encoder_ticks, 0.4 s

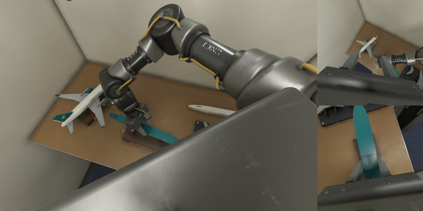R joints 82 -1 -121 93 -70 13 -40, 352 -83 118, -38 -20 -91, -65 75 11, 40. L joints 151 1 -106 100 -72 28 -18, 485 18 637, 50 5 -87, -37 -89 -26, 62. Torso joints 945. Base. Head -26 61. Camera 110 -28 765, 44 -21 -87, -44 -90 0
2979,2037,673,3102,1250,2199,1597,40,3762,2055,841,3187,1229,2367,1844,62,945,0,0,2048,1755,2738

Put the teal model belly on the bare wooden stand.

2966,2005,647,3080,1251,2186,1538,30,3762,2055,841,3187,1229,2367,1844,62,945,0,0,2048,1755,2738
